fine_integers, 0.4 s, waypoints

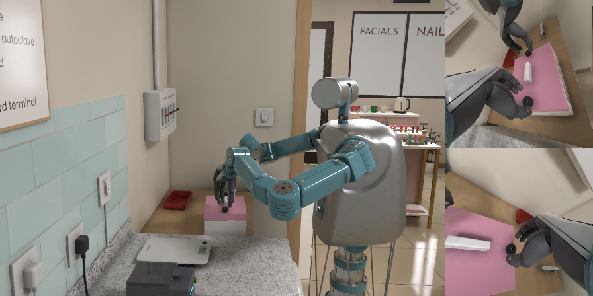R 510 -84 1006, 0 0 -100, 91 -41 0, 44, tips 15 18 124, 21 76 125, 4 77 125. L 492 90 1006, 0 0 -100, -58 82 0, 44, tips 15 -17 125, 21 -76 125, 4 -76 125. Base. Camera 369 1535 1508, 9 -98 -20, -100 -10 1
50955,-8377,100582,-26367,-17035,54,4373,1530,1774,12411,2105,7637,12536,415,7655,12515,49175,9027,100617,9515,-29910,-18,4434,1514,-1707,12465,2105,-7639,12535,424,-7644,12512,0,0,0

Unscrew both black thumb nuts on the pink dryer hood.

51116,-8681,100641,-30587,-6802,68,4365,1540,1741,12415,2101,7657,12538,418,7674,12520,49232,9333,100692,-1320,-31348,-69,4443,1557,-1746,12418,2102,-7660,12537,426,-7664,12518,-16,-7,-1
